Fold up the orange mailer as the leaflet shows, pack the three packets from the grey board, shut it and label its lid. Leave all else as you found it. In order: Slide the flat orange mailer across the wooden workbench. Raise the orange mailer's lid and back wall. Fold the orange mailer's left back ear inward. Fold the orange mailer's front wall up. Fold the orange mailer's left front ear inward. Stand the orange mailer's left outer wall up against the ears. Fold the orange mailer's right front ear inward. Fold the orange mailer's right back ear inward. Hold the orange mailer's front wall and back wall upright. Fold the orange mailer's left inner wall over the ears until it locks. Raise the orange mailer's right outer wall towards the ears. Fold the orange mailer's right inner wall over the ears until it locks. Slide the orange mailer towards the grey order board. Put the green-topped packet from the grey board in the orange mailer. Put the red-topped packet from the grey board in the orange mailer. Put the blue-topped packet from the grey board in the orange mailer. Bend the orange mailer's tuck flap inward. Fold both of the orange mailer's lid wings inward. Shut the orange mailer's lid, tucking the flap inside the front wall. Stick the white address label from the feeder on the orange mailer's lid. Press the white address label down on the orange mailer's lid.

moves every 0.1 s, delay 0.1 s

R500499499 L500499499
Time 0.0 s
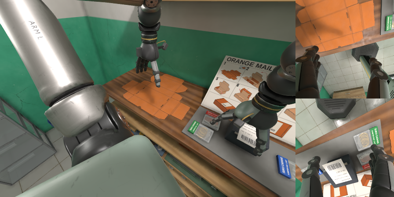C542 R580587306500600500449500586126t500425645i523574647m500574647r477574647e586501232 L501564367500600500550500413126t500576645i523426647m500426647r477426647e434486329 E559542

R500498498 L499498499
R500494498e500496501 L499494498e501495501
R499489499e500490501 L500489498e501489501
R499485499e500485502 L500484498e501485502
R500481498e499482502 L499480499e501481502
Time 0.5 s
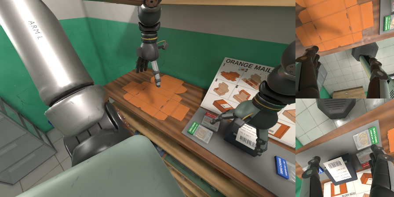C542 R580587306500600500449500586126t500425645i523574647m500574647r477574647e586502232 L501564367500600500550500413126t500576645i523426647m500426647r477426647e434487329 E559542

R500476498e499479501 L499476499e502478500
R500472499e498477500 L500472498e503476498
R499474499e498478501 L500473498e503477499
R499478498e499480501 L500478498e502479501
R499479499e499480501 L500480499e501480501
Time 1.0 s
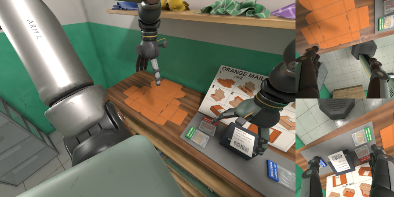C542 R580586306500600500449500586126t500425645i523574647m500574647r477574647e585501232 L501562367500600500550500413126t500576645i523426647m500426647r477426647e435487328 E559542

R500481499e500481502 L499481499e501481502
R500480499e500481502 L499479499e501480502
R500479498e500480501 L500478498e501479501
R499478498e499479501 L500477498e502479501
R499479498e499480501 L499479498e501479501
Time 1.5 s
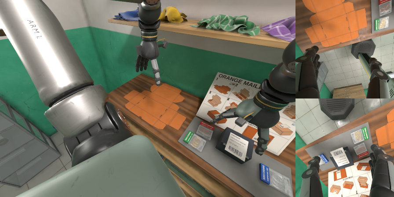C542 R580586306500600500449500586126t500425645i523574647m500574647r477574647e585502231 L501562367500600500550500413126t500576645i523426647m500426647r477426647e435487328 E559542

R500479498e500481502 L499480498e501480501
R500478499e499481502 L500478499e502480501
R500479499e499481502 L500479499e502480502
R499481498e500481502 L500480498e501480502
R499479498e500480501 L500478498e501479501
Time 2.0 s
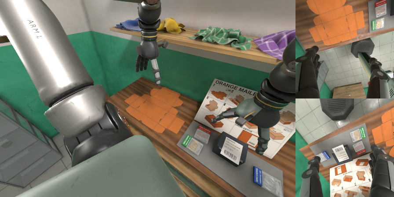C542 R580586306500600500449500586126t500425645i523574647m500574647r477574647e585501231 L501562367500600500550500413126t500576645i523426647m500426647r477426647e435487328 E559542

R499479498e499480501 L499478498e501480501
R500479498e499481502 L499479498e501480501
R500480499e500481502 L500480498e501480502
R500479499e500480502 L500480498e501479502
R499480498e500480502 L499480499e501480502
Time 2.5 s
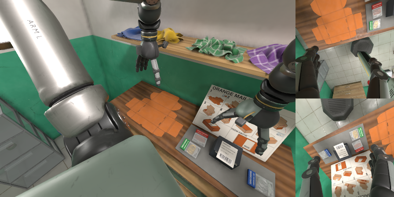C542 R580586306500600500449500586126t500425645i523574647m500574647r477574647e586502231 L501562367500600500550500413126t500576645i523426647m500426647r477426647e435487328 E559542

R499482498e500482502 L499482499e501481503
R499487498e501485502 L500486498e500485504
R500492498e500491502 L500491498e501491503
hold
hold
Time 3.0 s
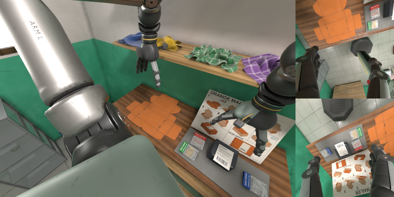C542 R580588306500600500449500586126t500425645i523574647m500574647r477574647e586501232 L501564367500600500550500413126t500576645i523426647m500426647r477426647e434487329 E559542

hold
L499498498
hold
B500501500
B498505503
B495513508
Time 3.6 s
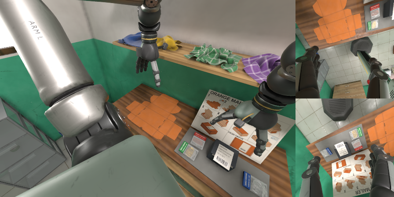C542 R580587306500600500449500586126t500425645i523574647m500574647r477574647e586501232 L501564367500600500550500413126t500576645i523426647m500426647r477426647e434486329 E559542

B492522514
B488531519
B485539525
B483544528
B481549531
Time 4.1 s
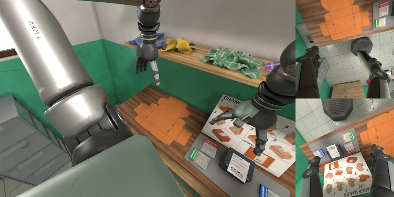C542 R579587306500600500449500586126t500425645i523574647m500574647r477574647e585501232 L500563367499600500550500413126t500576645i523426647m500426647r477426647e433487330 E559542

B479553533
B477556536
B476558537
B477557537
B478556536
